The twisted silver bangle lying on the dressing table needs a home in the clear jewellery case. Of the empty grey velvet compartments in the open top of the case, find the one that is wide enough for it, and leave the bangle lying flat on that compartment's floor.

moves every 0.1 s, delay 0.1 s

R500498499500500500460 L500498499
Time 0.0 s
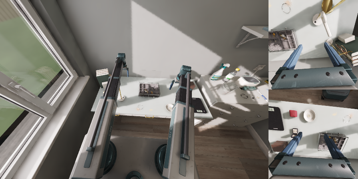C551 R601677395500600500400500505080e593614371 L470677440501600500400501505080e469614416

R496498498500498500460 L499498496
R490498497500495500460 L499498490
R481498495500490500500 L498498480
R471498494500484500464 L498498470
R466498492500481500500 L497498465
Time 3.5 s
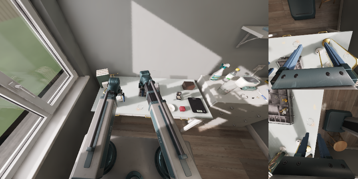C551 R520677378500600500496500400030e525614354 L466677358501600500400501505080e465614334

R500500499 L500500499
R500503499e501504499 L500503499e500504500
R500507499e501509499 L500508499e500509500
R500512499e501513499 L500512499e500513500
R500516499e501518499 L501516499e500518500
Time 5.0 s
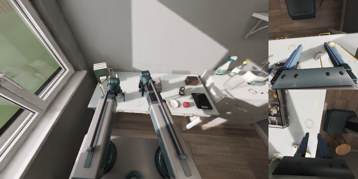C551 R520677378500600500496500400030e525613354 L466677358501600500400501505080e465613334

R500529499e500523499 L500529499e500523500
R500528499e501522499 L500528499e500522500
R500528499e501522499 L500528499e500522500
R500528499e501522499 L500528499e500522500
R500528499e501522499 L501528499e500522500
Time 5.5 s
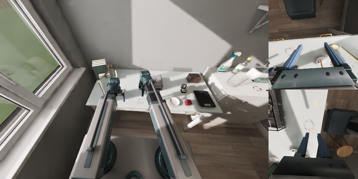C551 R520677378500600500496500400030e525613354 L466677358501600500400501505080e465613334

R500528499e501522499 L501528499e500522500
R500527499e501523499 L500527499e500523500
R500528499e501522499 L500528500e500522500
R500528499e501522499 L500528500e500522500
R500528500e501523499 L500528499e500523500
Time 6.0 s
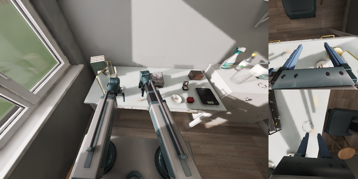C551 R520677378500600500496500400030e525613354 L466677359501600500400501505080e465613334

R500528500e501522499 L500528499e500522499
R500528499e501522499 L500528499e500522500
R500527499e501522499 L500527499e500522500
R500526499e501522499 L500526499e500522500
R500524499e501522499 L500524499e500522500
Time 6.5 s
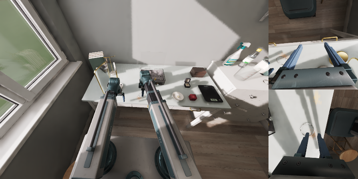C551 R520677378500600500496500400030e525614354 L466677358501600500400501505080e465614334

R500520499e501521499 L500520499e500521500
R500514499e501515499 L500514499e500515500
R500506499e501508499 L500507500e500508500
R500501499
hold
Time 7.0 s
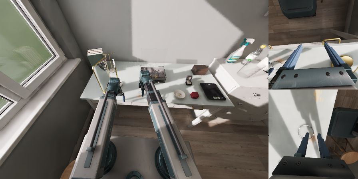C551 R520677378500600500496500400030e525614354 L466677359501600500400501505080e465614334

hold
R500501500 L500501499
R500507500e501508499 L500507499e500508499
R500513499e501514499 L500513499e500514499
R500514499e501516498 L501515499e500516500
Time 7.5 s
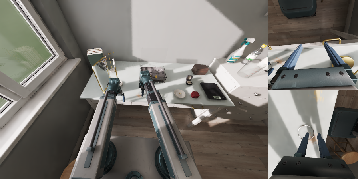C551 R520677378500600500496500400030e525614354 L466677358501600500400501505080e465614334

R500509499e501510499 L501509499e500510500
hold
hold
hold
hold
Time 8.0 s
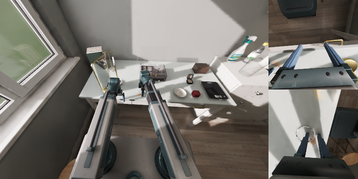C551 R520677378500600500496500400030e525614354 L466677358501600500400501505080e465614334

hold
R500500499 L500500499
R500502499 L500502499
hold
hold
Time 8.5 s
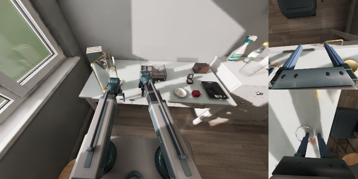C551 R520677378500600500496500400030e525614354 L466677358501600500400501505080e465614334

hold
R501499500501500500470
hold
R500499499
hold
